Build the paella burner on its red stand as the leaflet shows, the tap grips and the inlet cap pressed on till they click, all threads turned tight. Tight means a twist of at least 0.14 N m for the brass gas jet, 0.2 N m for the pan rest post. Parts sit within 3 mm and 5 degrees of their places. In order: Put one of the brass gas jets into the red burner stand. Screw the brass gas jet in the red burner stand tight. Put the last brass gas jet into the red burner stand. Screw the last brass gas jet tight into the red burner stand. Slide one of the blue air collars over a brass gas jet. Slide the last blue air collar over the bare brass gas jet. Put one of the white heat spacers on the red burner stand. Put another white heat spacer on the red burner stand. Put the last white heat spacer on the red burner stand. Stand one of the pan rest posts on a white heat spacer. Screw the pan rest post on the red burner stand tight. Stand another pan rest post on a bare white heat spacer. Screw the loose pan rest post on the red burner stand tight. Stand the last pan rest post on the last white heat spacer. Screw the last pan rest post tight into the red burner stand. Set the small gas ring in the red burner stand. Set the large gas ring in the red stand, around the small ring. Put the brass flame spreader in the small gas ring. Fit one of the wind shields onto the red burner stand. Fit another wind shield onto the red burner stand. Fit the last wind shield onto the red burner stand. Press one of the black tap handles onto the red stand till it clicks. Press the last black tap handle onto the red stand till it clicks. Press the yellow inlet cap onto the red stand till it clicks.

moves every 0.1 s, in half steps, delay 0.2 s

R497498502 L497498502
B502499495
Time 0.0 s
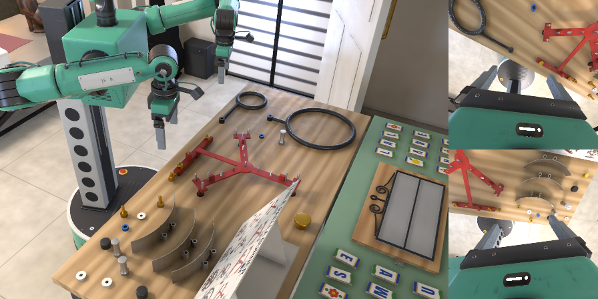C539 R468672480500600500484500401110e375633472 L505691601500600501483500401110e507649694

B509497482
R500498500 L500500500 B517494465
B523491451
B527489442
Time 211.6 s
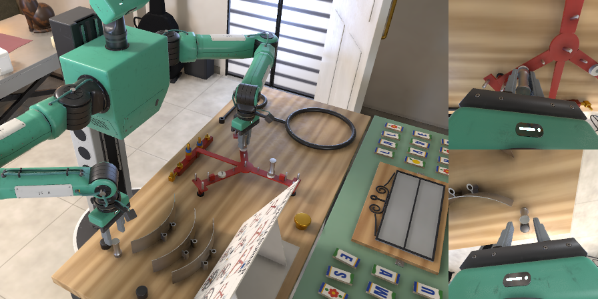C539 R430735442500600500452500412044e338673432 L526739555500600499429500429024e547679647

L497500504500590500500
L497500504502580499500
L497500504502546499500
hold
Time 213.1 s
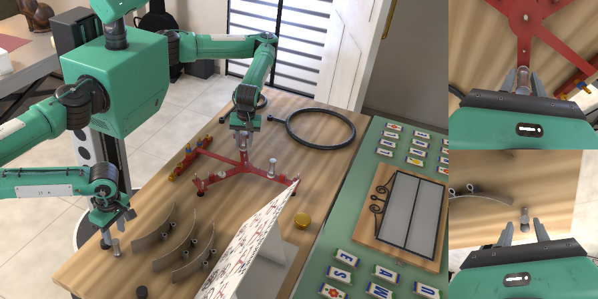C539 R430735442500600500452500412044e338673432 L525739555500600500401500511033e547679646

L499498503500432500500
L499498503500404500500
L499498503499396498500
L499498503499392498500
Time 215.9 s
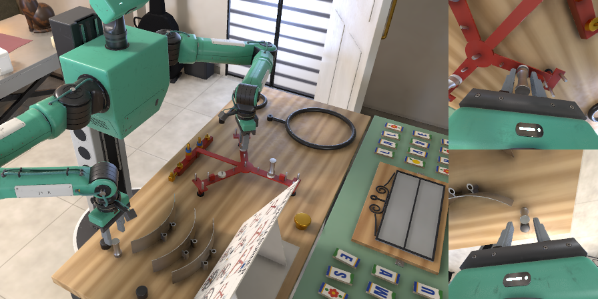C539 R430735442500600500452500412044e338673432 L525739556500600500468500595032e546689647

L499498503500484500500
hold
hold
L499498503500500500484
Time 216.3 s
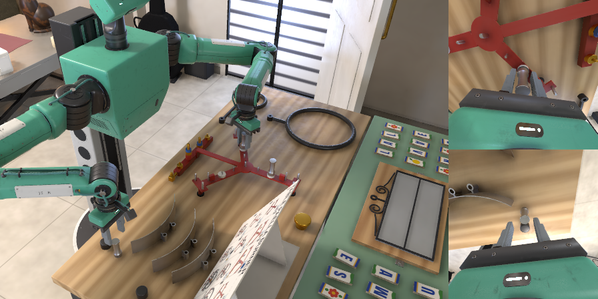C539 R430735442500600500452500412044e338673432 L525739556500600500437500578032e546689647

hold
hold
hold
L497500504500526500500
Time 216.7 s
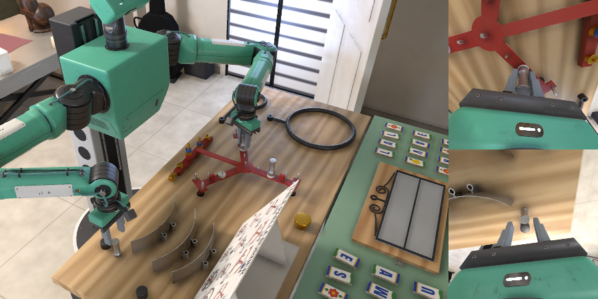C539 R430735442500600500452500412044e338673432 L526739555500600500437500578025e546689647

L497500504500568500500
L497500504500596500500
L497500504500606500500
L497500504500610500500
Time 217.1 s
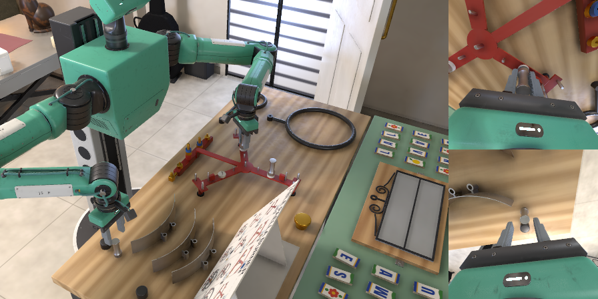C539 R430735442500600500452500412044e338673432 L526739555500600500466500594024e546689647

L497500504500608500500e501490497
L497500504500608500500
L497500504500608500500
L498500505500610500500
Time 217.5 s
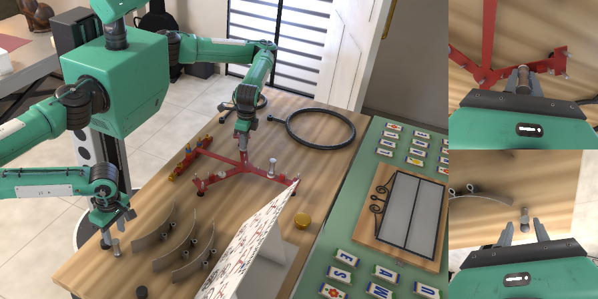C539 R430735442500600500452500412044e338673432 L526739555500600500546500589024e547687647

L498500505500608500500e501486497
L498500505502608499500
L498500505502608499500
L498500505500608500500
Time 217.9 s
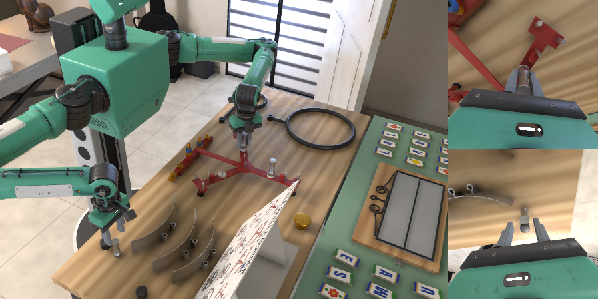C539 R430735442500600500452500412044e338673432 L525739555500600500599500517025e547684647

L498500505500608500500
L498500505502608499500
L498500505502608499500e502490499
L500500504500608500500
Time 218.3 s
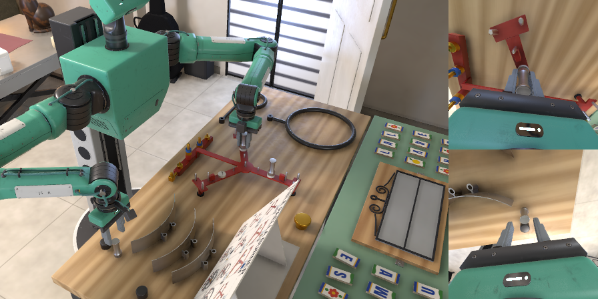C539 R430735442500600500452500412044e338673432 L525739555500600499585500448025e547684647

L500500504500608500500
L500500504500608500500
L500500504499608498500
L500500504499608498500e500492500
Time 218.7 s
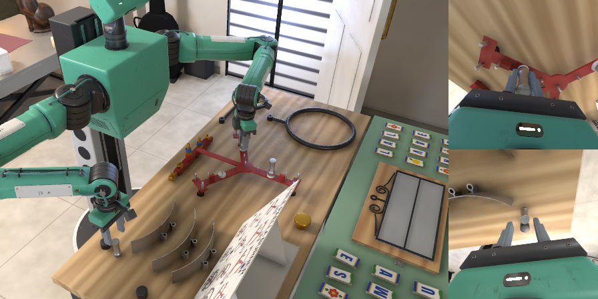C539 R430735442500600500452500412044e338673432 L525739555500600500520500402024e547683647

L500500504500608500500
L500500504502608499500
L499500503502608499500
L499498503500606500500e501492497
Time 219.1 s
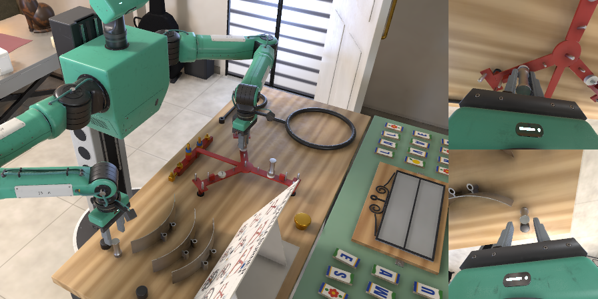C539 R430735442500600500452500412044e338672432 L525739555500600499441499419024e547681647

L499498503500606500500
L499498503499592498500
L499498503499566498500
L499498503500538500500
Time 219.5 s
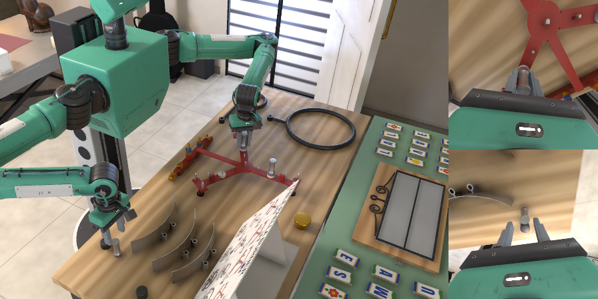C539 R430735442500600500452500412044e338673432 L525739556500600500401500486024e547680647

hold
hold
hold
L499498503500500500510
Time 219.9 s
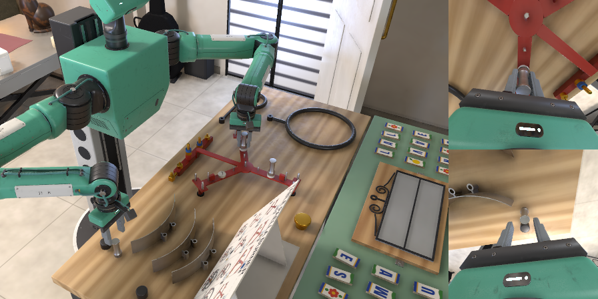C539 R430735442500600500452500412044e338673432 L525739556500600500401500510024e547680647

L499498503500500500507
hold
hold
L498500501500476500500
